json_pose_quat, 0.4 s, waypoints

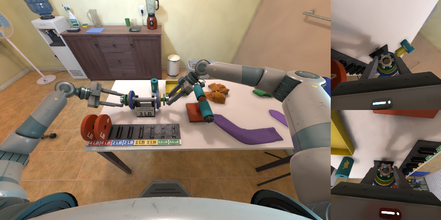R 616 -28 93, -8 64 -76, -100 0 10, 57. L 616 267 90, 27 -79 -56, 90 0 43, 57. Base. Camera 133 1 577, 64 -1 -77, -1 -100 0
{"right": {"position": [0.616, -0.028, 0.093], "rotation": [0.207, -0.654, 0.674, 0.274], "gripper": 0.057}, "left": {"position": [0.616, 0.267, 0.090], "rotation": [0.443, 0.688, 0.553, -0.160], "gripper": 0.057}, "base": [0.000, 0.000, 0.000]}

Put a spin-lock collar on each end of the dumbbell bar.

{"right": {"position": [0.616, -0.031, 0.094], "rotation": [0.183, -0.643, 0.681, 0.298], "gripper": 0.047}, "left": {"position": [0.617, 0.270, 0.091], "rotation": [0.465, 0.693, 0.535, -0.134], "gripper": 0.047}}
